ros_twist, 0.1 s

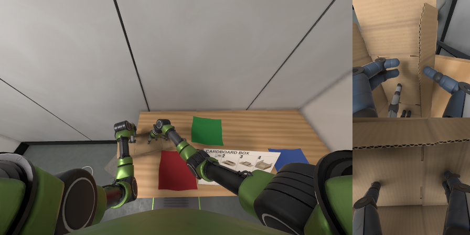R 484 149 16, 0 -1 -100, 27 -96 1, 126, tips 0 -75 145, 12 74 147, -12 74 147. L 496 328 42, -16 -1 -99, 99 3 -16, 44, tips 0 31 129, 12 -29 130, -12 -30 130. Base. Camera 102 0 907, 56 0 -83, -1 -100 0

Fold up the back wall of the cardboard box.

right_twist: {linear: {x: 0.000, y: 0.000, z: 0.000}, angular: {x: 0.00, y: 0.00, z: 0.00}}
right_gripper: {position: 0.117}
right_thumb: {thumb_x: 0.000, thumb_y: 0.000, thumb_z: 0.000}
right_index: {index_x: 0.000, index_y: 0.000, index_z: 0.000}
right_middle: {middle_x: 0.000, middle_y: 0.000, middle_z: 0.000}
left_twist: {linear: {x: -0.018, y: -0.005, z: -0.011}, angular: {x: 0.00, y: 0.00, z: 0.00}}
left_gripper: {position: 0.040}
left_thumb: {thumb_x: 0.000, thumb_y: 0.000, thumb_z: 0.000}
left_index: {index_x: 0.000, index_y: 0.000, index_z: 0.000}
left_middle: {middle_x: 0.000, middle_y: 0.000, middle_z: 0.000}
cmd_vel: {linear: {x: 0.000, y: 0.000}, angular: {z: 0.00}}
